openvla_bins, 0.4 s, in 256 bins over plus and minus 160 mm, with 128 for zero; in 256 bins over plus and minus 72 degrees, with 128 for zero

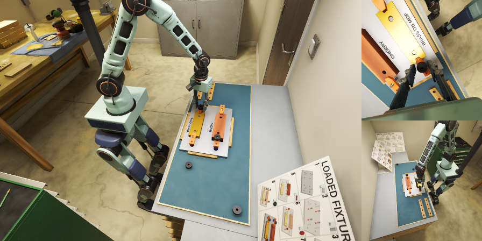R 109 -80 1052, 6 70 71, -85 -34 41, 40. Base. Camera 786, -8 -69 -72

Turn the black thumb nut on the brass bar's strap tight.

128 128 128 123 72 69 41 128 128 128
